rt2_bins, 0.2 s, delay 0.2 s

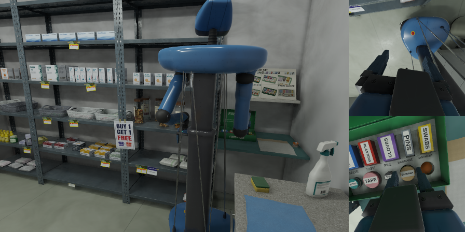R 495 -223 59, 39 3 -92, 9 -100 0, 50. L 130 210 17, 0 0 -100, -17 -98 0, 94. Base. Camera -1279 -303 594, 90 38 -23, 40 -92 2

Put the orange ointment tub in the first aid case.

0 129 125 137 128 128 123 118 128 128 128 128 128 128 0 128 128 128
